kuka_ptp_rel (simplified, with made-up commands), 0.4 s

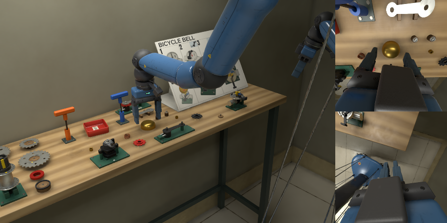R joints 18 -1 115 17 -101 -51, 460 -271 133, 27 21 -94, 62 -79 0, 14. L joints 15 23 68 0 -91 -17, 556 346 40, 0 0 -100, -3 -100 0, 76. Torso joints 801. Base. Camera -516 733 603, 83 -36 -43, -42 -91 -4

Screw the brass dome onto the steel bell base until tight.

L: PTP_REL {A1 0.06, A2 0.45, A3 -4.86, A4 0.01, A5 4.41, A6 -0.06}
